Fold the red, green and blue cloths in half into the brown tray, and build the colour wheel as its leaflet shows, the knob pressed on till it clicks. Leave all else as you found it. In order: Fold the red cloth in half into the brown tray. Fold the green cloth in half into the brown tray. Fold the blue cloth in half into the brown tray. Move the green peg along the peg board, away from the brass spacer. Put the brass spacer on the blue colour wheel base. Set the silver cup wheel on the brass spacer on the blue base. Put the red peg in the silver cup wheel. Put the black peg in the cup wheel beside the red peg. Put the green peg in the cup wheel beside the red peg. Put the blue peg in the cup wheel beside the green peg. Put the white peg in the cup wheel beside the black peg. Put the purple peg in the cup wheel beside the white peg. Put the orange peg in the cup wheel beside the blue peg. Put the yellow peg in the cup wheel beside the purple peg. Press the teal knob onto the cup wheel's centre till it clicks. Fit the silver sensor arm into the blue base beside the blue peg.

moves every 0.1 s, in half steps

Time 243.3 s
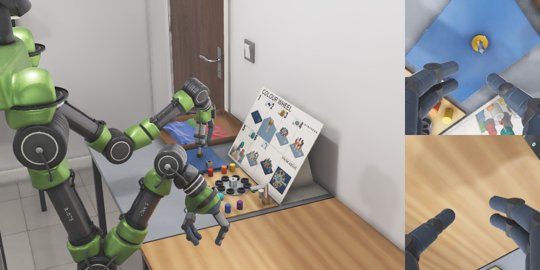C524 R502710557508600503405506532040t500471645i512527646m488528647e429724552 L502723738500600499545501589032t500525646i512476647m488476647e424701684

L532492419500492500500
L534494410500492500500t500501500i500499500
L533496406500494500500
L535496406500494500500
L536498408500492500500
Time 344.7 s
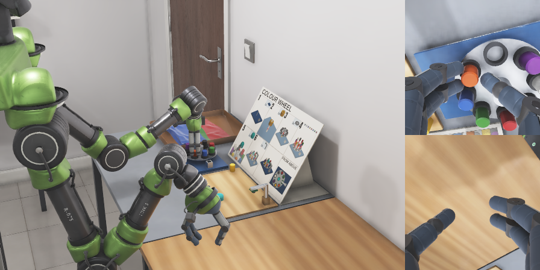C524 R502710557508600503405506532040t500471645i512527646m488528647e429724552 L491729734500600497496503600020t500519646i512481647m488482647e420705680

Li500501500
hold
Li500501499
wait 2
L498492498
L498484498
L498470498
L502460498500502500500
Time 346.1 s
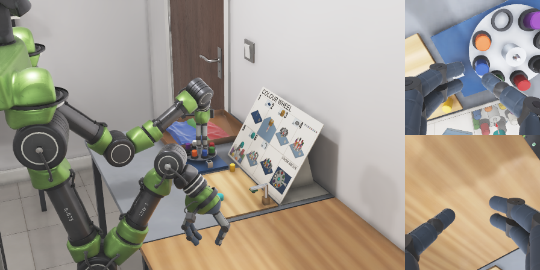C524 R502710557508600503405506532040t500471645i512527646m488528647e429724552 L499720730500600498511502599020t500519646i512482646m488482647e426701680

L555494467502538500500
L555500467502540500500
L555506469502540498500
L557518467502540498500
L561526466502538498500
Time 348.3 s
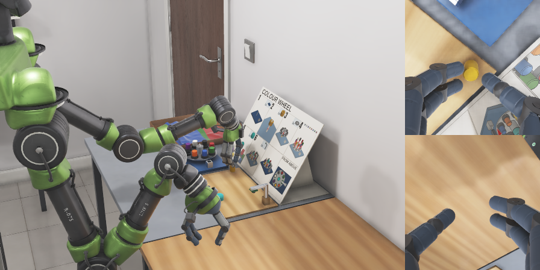C524 R502710557508600503405506532040t500471645i512527646m488528647e429724552 L526733716500600500555500583020t500519646i512482646m488482647e435694674

L498512500
L498512500
L498510500
L498508500
hold
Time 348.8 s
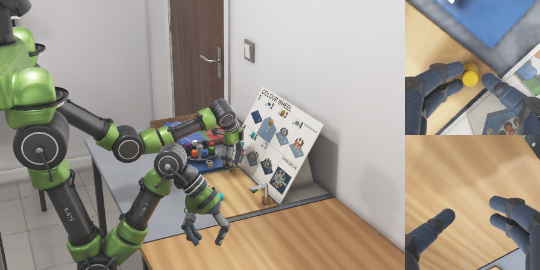C524 R502710557508600503405506532040t500471645i512527646m488528647e429724552 L526735716500600500555500583020t500519646i512482646m488482647e435694674

hold
hold
Lt500496499i500502500m500504499
Lt500494499i500504500m500506499
hold
Lt500495500i500504500m500505500
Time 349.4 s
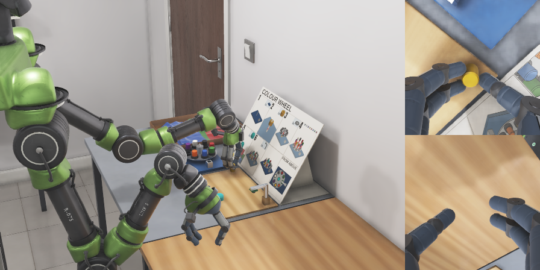C524 R502710557508600503405506532040t500471645i512527646m488528647e429724552 L526736716500600500555500583013t500515645i512484647m488486647e435694674

Lt500499500i500501500m500501500
Lt500497499i500503499m500503499
Lt500495497i500504498m500504498
Lt500494497i500505498m500505498
Lt500494498
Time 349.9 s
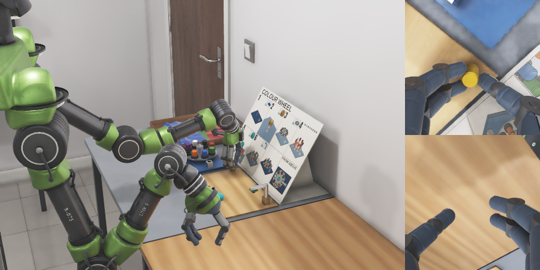C524 R502710557508600503405506532040t500471645i512527646m488528647e429724552 L526736716500600500555500583011t500514645i512485646m488487646e435694674

Lt500495499
hold
hold
L498492498
L498486498
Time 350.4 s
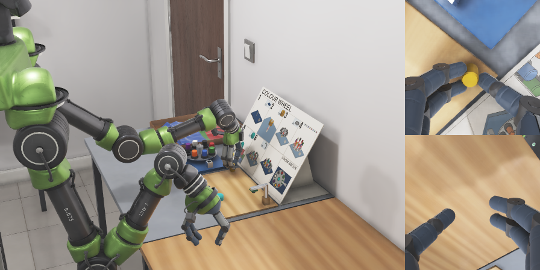C524 R502710557508600503405506532040t500471645i512527646m488528647e429724552 L526735716500600500555500583011t500514645i512485646m488487646e435694674

L498472498
L498458500
L494438503
L489424506
L476416513500502500500
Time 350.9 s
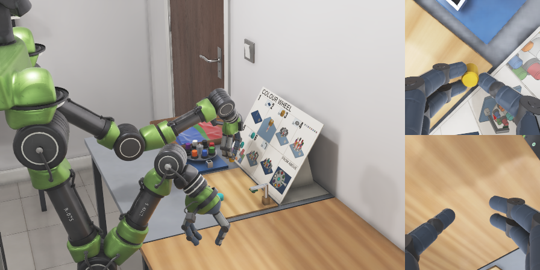C524 R502710557508600503405506532040t500471645i512527646m488528647e429724552 L525724716500600500555500583011t500514645i512485646m488487646e436693675

L465422519
L447444530
L434470539498502500500
L419488548498504500500
L412496553
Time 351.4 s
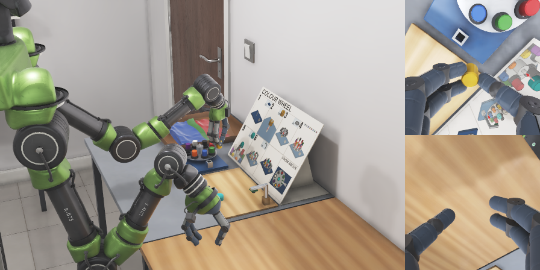C524 R502710557508600503405506532040t500471645i512527646m488528647e429724552 L514715723501600500557500582011t500514645i512485646m488487646e432696678

L410500553498504502500
L412506553498504502500
L416512550
L417520548500504502500
L421526545
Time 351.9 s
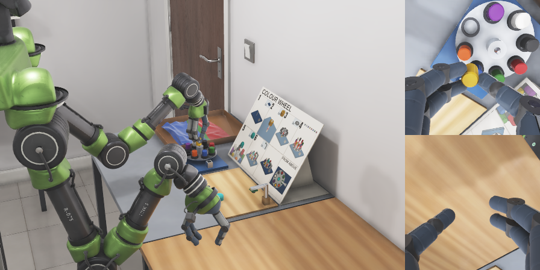C524 R502710557508600503405506532040t500471645i512527646m488528647e429724552 L494717735500600499559501581011t500514645i512485646m488487646e420704683

L428532542
L445536533
L465536521
L483528509
L493520503
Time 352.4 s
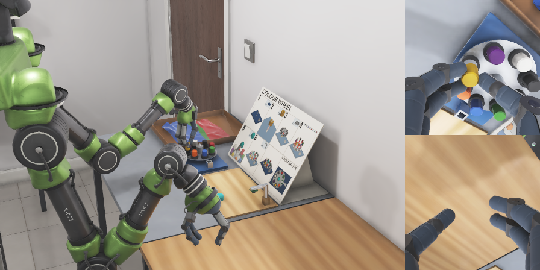C524 R502710557508600503405506532040t500471645i512527646m488528647e429724552 L485724741500600499560501580011t500514645i512485646m488487646e412709683

L498510498
L498504498
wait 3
L500500498
hold
L499502496
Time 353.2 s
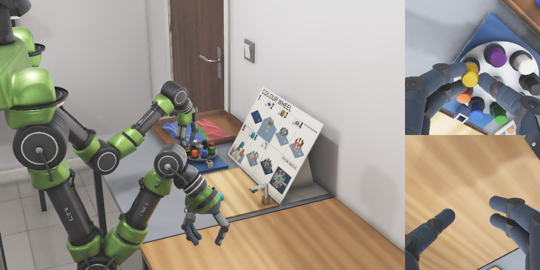C524 R502710557508600503405506532040t500471645i512527646m488528647e429724552 L484726741499600499560501580011t500514645i512485646m488487646e412710683

L500504498
L498506498
L498508498
L498508498
L498508498
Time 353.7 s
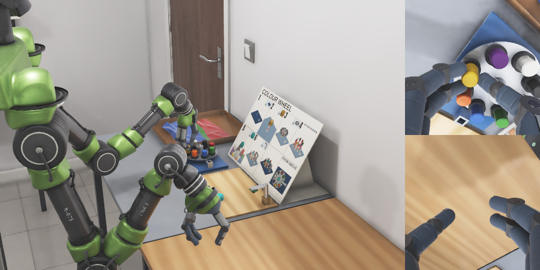C524 R502710557508600503405506532040t500471645i512527646m488528647e429724552 L484728740499600499560501580011t500514645i512485646m488487646e411710682

L498506498
L498506498
L500504500
L500504500
hold
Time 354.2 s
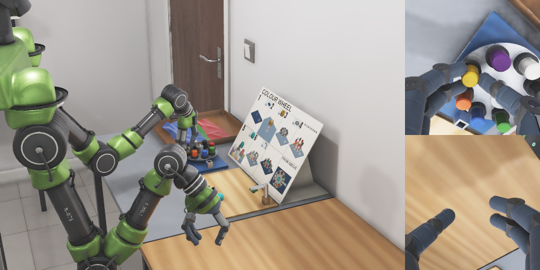C524 R502710557508600503405506532040t500471645i512527646m488528647e429724552 L484729740499600499560501580011t500514645i512485646m488487646e411711682

hold
L498498498
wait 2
Lt500497499i500502499m500502499
Lt500501500i500501500m500501500
Lt500502500i500498500m500498500
Lt500503500i500497500m500497500
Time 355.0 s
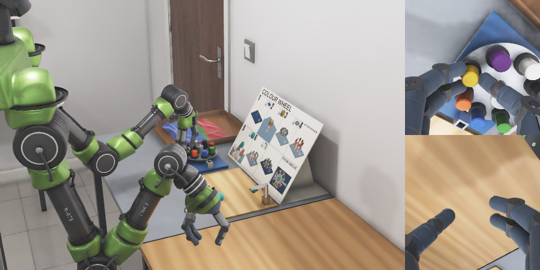C524 R502710557508600503405506532040t500471645i512527646m488528647e429724552 L484729740499600499560501580013t500516645i512484647m488487647e410711682

Lm500497500
hold
Lt500502500i500501500m500498500
Li500501500
hold
Lm500499500
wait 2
L498492498i500499500
L498484498
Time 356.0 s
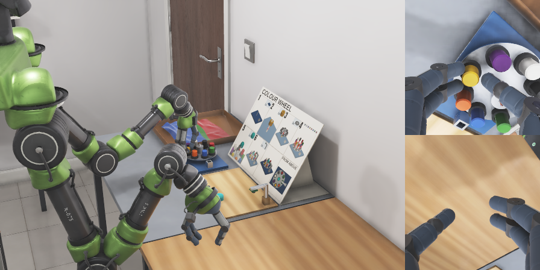C524 R502710557508600503405506532040t500471645i512527646m488528647e429724552 L484729740499600499560501580019t500519645i512483646m488482647e410711682

L498470500
L499462496
L506462477
L516466452t500501500m500499500
L524476430
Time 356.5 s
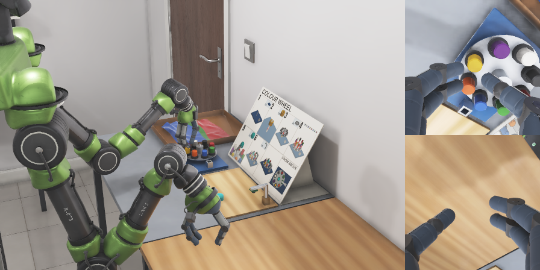C524 R502710557508600503405507532040t500471645i512527646m488528647e429724552 L485722737500600499559501580020t500519645i512482646m488482647e413710682

L528484420i500499500
L529490413
L530494411t500501500m500499500
L530496409i500499500
L530496409t500501500i500499500m500499500
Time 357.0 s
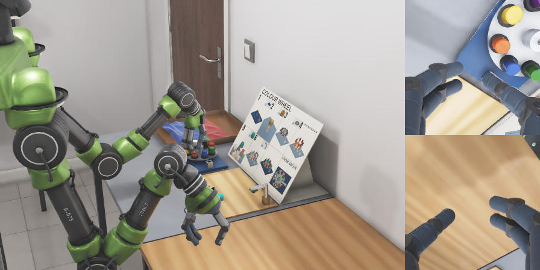C524 R502710557508600503405506532040t500471645i512527646m488528647e429724552 L492720721500600499560501580022t500520645i512481646m488481647e416710674

L530498409t500501500m500499500
L530498409t500501500i500499500m500499500
L530498411t500501500i500499500m500499500
L530498411t500501500i500499500m500499500
L530500411t500501500i500499500m500499500
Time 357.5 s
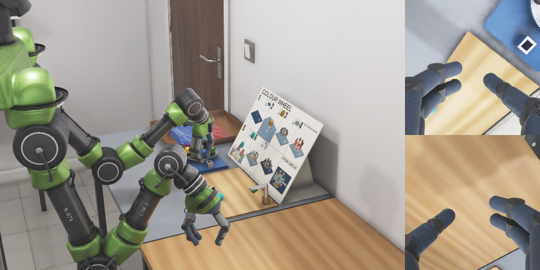C524 R502710557508600503405506532040t500471645i512527646m488528647e429724552 L500720699499600499559501580025t500522645i512480647m488480647e419710666

L532504409500500498500t500501500i500499500m500498500
L530508409t500501500i500499500
L530510411t500501500i500498500
L528514411t500501500i500499500
L531516413t500501500i500498500m500499500
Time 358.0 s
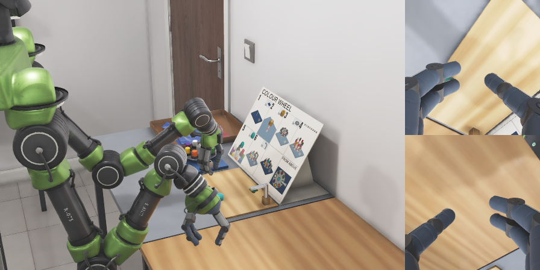C524 R502710557508600503405506532040t500471645i512527646m488528647e429724552 L507722680500600500559500580028t500523646i512478647m488478647e422709658

L529520413t500501500i500499500
L529520415
L527524418
L526526422
L519526437
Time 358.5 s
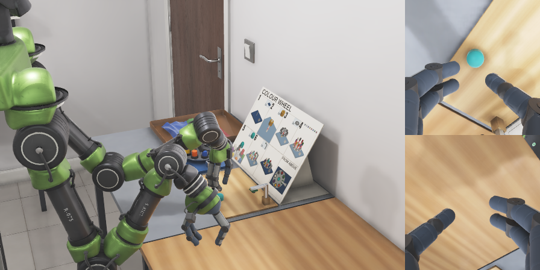C524 R502710557508600503405506532040t500471645i512527646m488528647e429724552 L514727661500600500559500580029t500524646i512477647m488477647e425707650

L512526457
L506522479
L502518491
hold
hold
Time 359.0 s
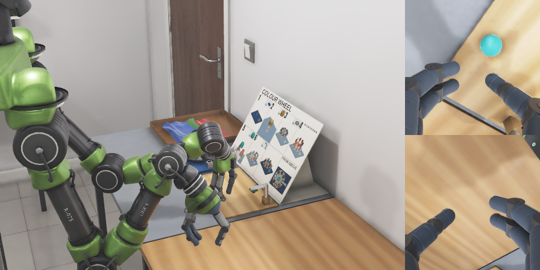C524 R502710557508600503405506532040t500471645i512527646m488528647e429724552 L516732655500600499559500580029t500524646i512477647m488477647e425707647

hold
L496498501
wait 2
L495498507
L494498513
L491498526502500500500
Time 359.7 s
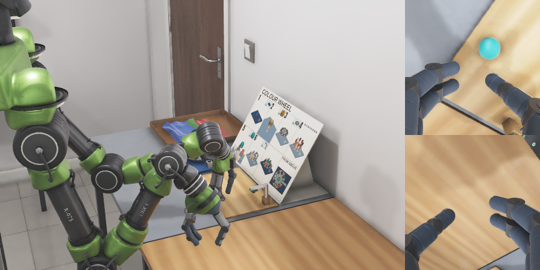C524 R502710557508600503405506532040t500471645i512527646m488528647e429724552 L516732657500600499559500580029t500524646i512477647m488477647e425707648

L488498533
L487498537
L485500537
L487504531
L490506522
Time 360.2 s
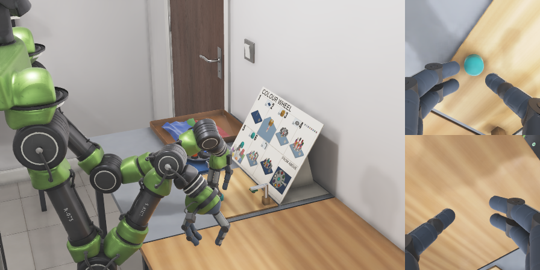C524 R502710557508600503405506532040t500471645i512527646m488528647e429724552 L513732664500600500559500580029t500524646i512477647m488477647e423709651

L494504513
hold
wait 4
L498500500
L498502500
L498506500
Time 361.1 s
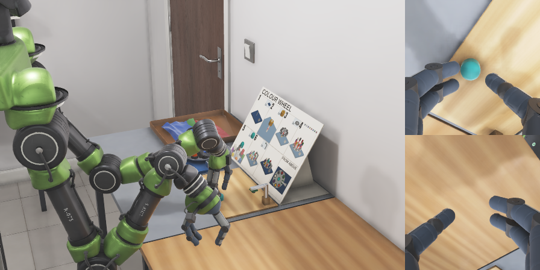C524 R502710557508600503405506532040t500471645i512527646m488528647e429724552 L513733665500600500559500580029t500524646i512477647m488477647e422710651

L498508500
L498512500
L498512500
L498512500
L498512500
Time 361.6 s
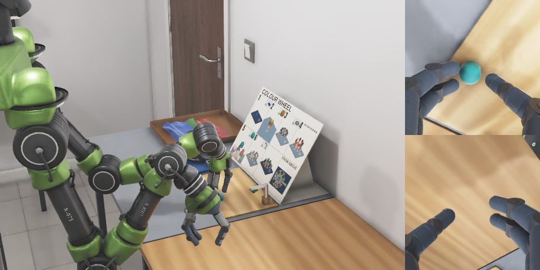C524 R502710557508600503405506532040t500471645i512527646m488528647e429724552 L513736665500600500560500580029t500524646i512477647m488477647e421710651

L498514500
L498514500
L498512500
L498508500
hold
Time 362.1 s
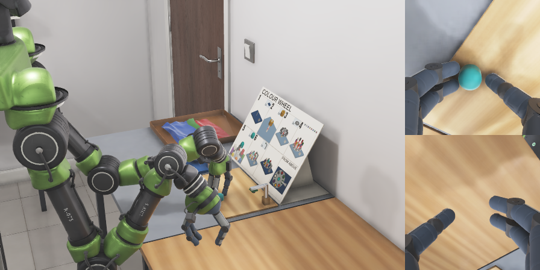C524 R502710557508600503405506532040t500471645i512527646m488528647e429724552 L513739665500600500559500580029t500524646i512477647m488477647e420711651

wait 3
L498500500
hold
hold
Lt500495500i500505500m500505500
hold
Lt500495500i500505500
Lt500495500i500505500m500506500
Lt500499500i500501500m500506500
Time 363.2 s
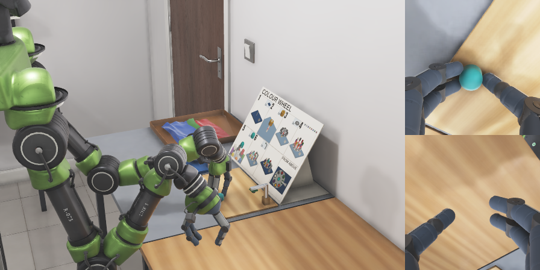C524 R502710557508600503405506532040t500471645i512527646m488528647e429724552 L513739665500600500560500580022t500519646i512481647m488481647e420711651

Lm500506500
L496502503t500496499i500504499m500503499
Lt500490497i500508498m500506498
Lt500486494i500511496m500509496
Lt500486494i500511496m500510496
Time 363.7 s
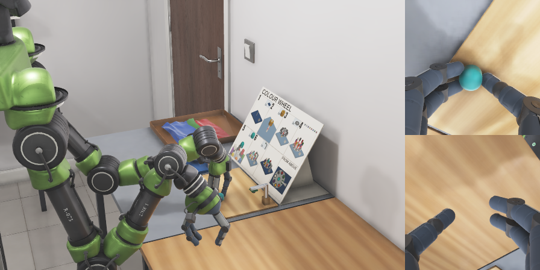C524 R502710557508600503405506532040t500471645i512527646m488528647e429724552 L513739665500600500560500580018t500518646i512482647m488483647e420711651

Lt500487495i500512496m500511496
L498500500
hold
hold
L498494500
L498488500
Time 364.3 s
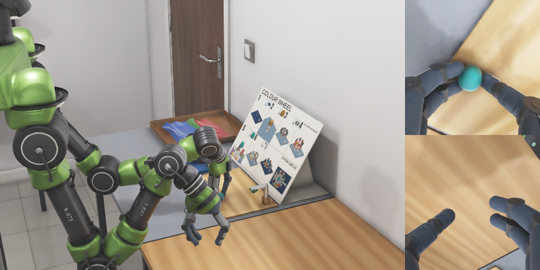C524 R502710557508600503405506532040t500471645i512527646m488528647e429724552 L513739665500600500559500580017t500516645i512482647m488483647e420711651

L498474500
L498460502
L497440507
L496426511498500502500
L494418523498498502500
